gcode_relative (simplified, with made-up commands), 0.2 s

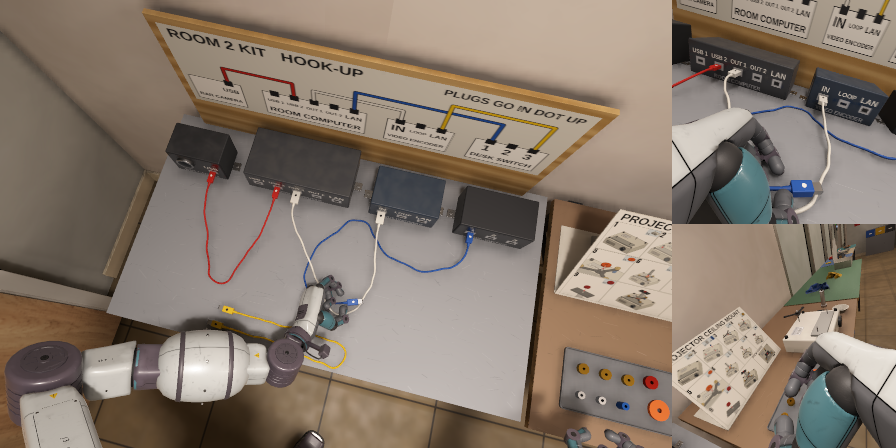R 606 -196 275, 59 43 -69, 57 -82 -3, 14, tips 24 34 133, 26 82 135, 9 54 93. L 516 327 1, 56 -41 -71, -59 -81 0, 10, tips 24 -37 133, 26 -79 135, 9 -54 93. Base. Camera 402 260 1160, 22 18 -96, 65 -76 0

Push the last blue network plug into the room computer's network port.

T1 G91 G1 X0.0 Y0.0 Z0.0 A0.0 B0.0 C0.0 S13.5
T2 G91 G1 X0.0 Y0.0 Z0.0 A0.0 B0.0 C0.0 S4.0
T2 M100 (thumb) 0.0 -1.4 0.0
T2 M100 (index) -0.1 2.4 0.1
